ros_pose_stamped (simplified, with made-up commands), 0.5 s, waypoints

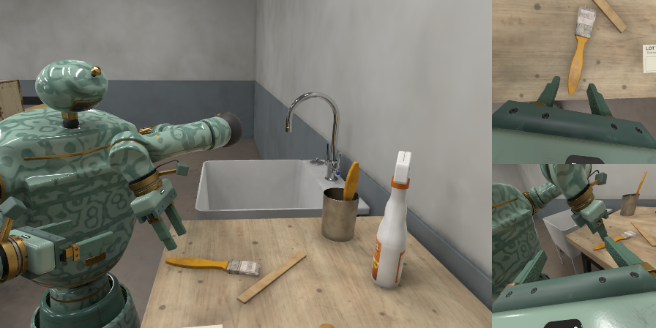R 437 -125 1030, -20 97 -16, 98 21 6, 110. L 488 45 968, 35 24 -91, 54 -84 -1, 52. Camera 1047 -358 1356, -63 72 -31, 75 66 1
right_pose: {position: {x: 0.4371, y: -0.1246, z: 1.0305}, orientation: {x: -0.462, y: -0.604, z: -0.425, w: 0.492}}
right_gripper: {position: 0.1100}
left_pose: {position: {x: 0.4882, y: 0.0450, z: 0.9682}, orientation: {x: -0.938, y: -0.272, z: -0.207, w: 0.066}}
left_gripper: {position: 0.0525}

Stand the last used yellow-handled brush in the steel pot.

right_pose: {position: {x: 0.4372, y: -0.1244, z: 1.0304}, orientation: {x: -0.462, y: -0.604, z: -0.424, w: 0.492}}
left_pose: {position: {x: 0.4984, y: 0.0492, z: 0.9417}, orientation: {x: -0.938, y: -0.272, z: -0.206, w: 0.066}}
